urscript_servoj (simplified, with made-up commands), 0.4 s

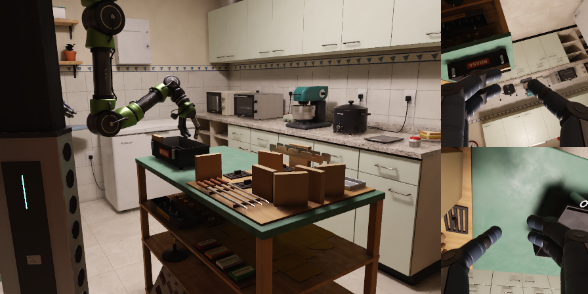R joints 46 -11 129 -38 -98 -104, 273 -512 187, 18 -13 -98, 64 77 1, 32, tips 0 -25 145, 12 24 147, -12 24 146. L joints -12 -29 141 0 -36 -132, 439 79 291, 53 -60 -60, 85 41 34, 33, tips 0 26 146, 12 -25 147, -12 -25 147. Torso joints 792. Base. Camera -1233 -613 440, 98 -2 -20, -2 -100 -2
right: servoj([0.8076, -0.1875, 2.2499, -0.6639, -1.7190, -1.8165])
right: rq_move(190)
right: set_thumb([0.000, -0.025, 0.145])
right: set_index([0.012, 0.024, 0.147])
right: set_middle([-0.012, 0.024, 0.146])
left: servoj([-0.2027, -0.5040, 2.4591, -0.0020, -0.6259, -2.2963])
left: rq_move(188)
left: set_thumb([0.000, 0.026, 0.146])
left: set_index([0.012, -0.025, 0.147])
left: set_middle([-0.012, -0.025, 0.147])
set_torso([0.792])
set_base([0.000, 0.000, 0.0000])

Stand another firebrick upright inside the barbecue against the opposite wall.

right: servoj([1.1240, -0.1603, 2.2167, -0.6865, -1.7098, -1.7675])
right: set_middle([-0.012, 0.024, 0.147])
left: servoj([-0.2039, -0.5039, 2.4592, -0.0047, -0.6262, -2.2941])
left: set_index([0.012, -0.024, 0.146])
left: set_middle([-0.012, -0.024, 0.146])
set_base([0.000, 0.000, 0.0002])
